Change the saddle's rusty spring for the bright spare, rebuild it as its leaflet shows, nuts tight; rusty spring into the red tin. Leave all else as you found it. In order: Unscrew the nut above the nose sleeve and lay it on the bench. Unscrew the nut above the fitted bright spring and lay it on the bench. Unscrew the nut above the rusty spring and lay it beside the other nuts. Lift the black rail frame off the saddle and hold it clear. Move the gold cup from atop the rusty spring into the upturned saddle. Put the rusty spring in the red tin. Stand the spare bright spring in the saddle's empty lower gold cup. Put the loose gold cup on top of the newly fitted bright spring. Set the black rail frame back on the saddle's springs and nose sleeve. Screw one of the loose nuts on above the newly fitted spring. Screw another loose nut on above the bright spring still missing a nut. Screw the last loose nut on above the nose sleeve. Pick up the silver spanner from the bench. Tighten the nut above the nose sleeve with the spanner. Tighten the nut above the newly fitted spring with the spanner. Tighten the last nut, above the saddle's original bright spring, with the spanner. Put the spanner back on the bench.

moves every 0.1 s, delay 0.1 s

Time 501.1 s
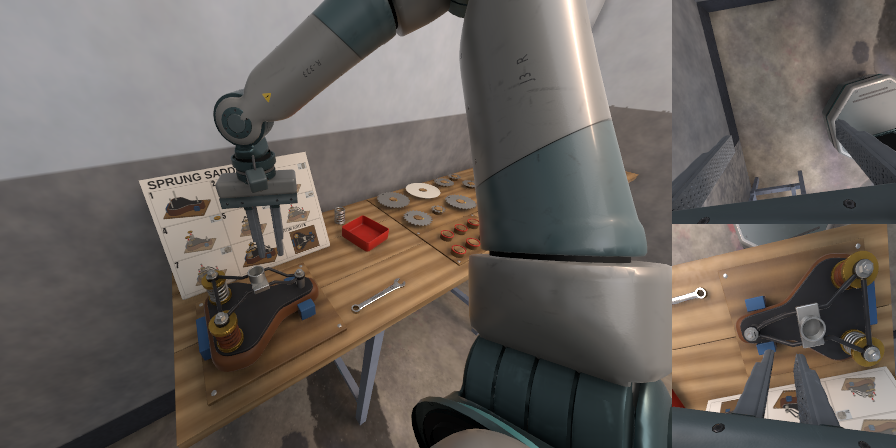C534 R468586346499600500400499501026e542475338 L351578218500600500587499549128e356548142 E462535

R534510497500549500500e531513513
R526507498500537500500e523511510
R516504498500522499500e512507507
hold
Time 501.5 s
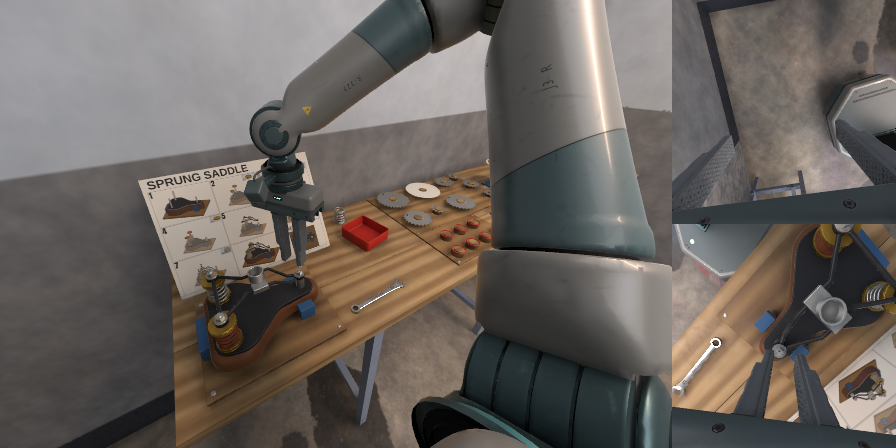C534 R477589345499600500412499547026e551478342 L351578217500600500587500549128e355548142 E462535

hold
hold
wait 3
R502499500
R503499500
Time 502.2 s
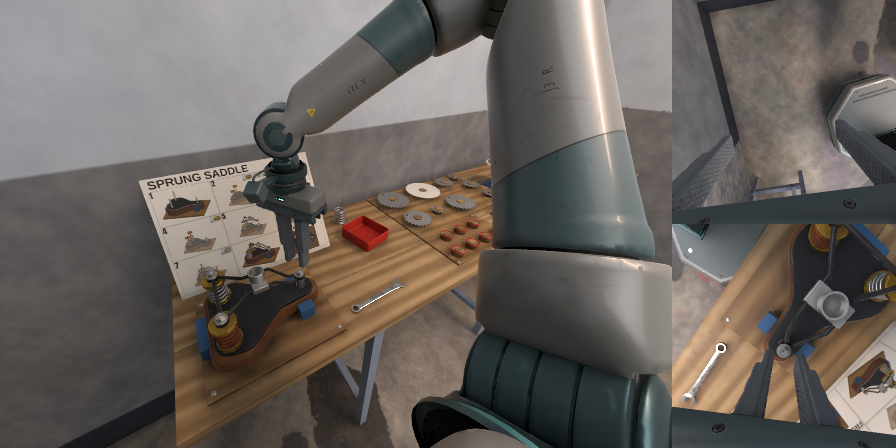C534 R478589345500600500413500549026e552479342 L351578217500600500587500549128e356548142 E462535

hold
hold
hold
R501504500e498505505
R500509500500501500500e498510510
